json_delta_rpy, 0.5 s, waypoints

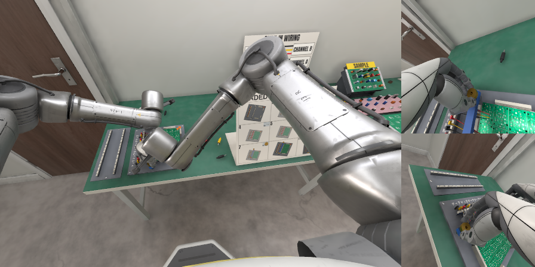R 487 143 45, 0 0 -100, 79 61 0, 15, tips 16 33 135, 28 64 135, 5 64 134, -11 47 60. L 705 148 44, 0 1 -100, -79 -61 0, 15, tips 16 -33 134, 24 -67 135, 7 -60 133, -11 -47 60. Base. Camera 131 -13 595, 66 -10 -75, -15 -99 0

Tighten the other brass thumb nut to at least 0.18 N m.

{"right": {"position": {"x": 4.2, "y": 1.8, "z": 0.0}, "rotation": {"roll": 0.0, "pitch": -0.3, "yaw": -32.3}, "grip": 0.00, "thumb": {"thumb_x": 5.0, "thumb_y": 41.8, "thumb_z": -20.0}, "index": {"index_x": -4.4, "index_y": -15.5, "index_z": -6.4}, "middle": {"middle_x": 0.3, "middle_y": -13.4, "middle_z": -6.6}, "ring": {"ring_x": 0.0, "ring_y": 0.1, "ring_z": 0.0}}, "left": {"position": {"x": 5.9, "y": -3.3, "z": 1.0}, "rotation": {"roll": -0.6, "pitch": -0.3, "yaw": -32.3}, "grip": 0.00, "thumb": {"thumb_x": 2.0, "thumb_y": -37.1, "thumb_z": -17.1}, "index": {"index_x": -1.9, "index_y": 19.6, "index_z": -7.1}, "middle": {"middle_x": -0.1, "middle_y": 6.5, "middle_z": -3.7}, "ring": {"ring_x": 0.0, "ring_y": -0.1, "ring_z": 0.0}}}
